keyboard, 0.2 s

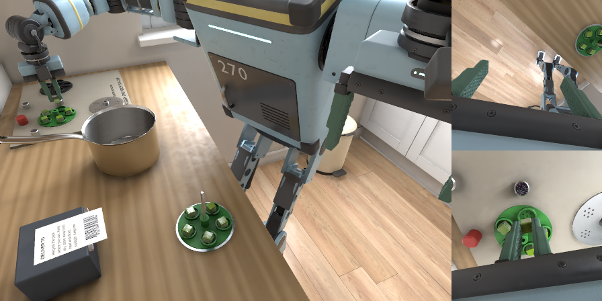R -560 444 815, 0 100 1, 85 -1 52, 16. L 172 203 226, 0 100 0, -74 0 67, 110. Base. Camera 506, -1 64 77, 100 1 0

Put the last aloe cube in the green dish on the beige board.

R> d1 x1
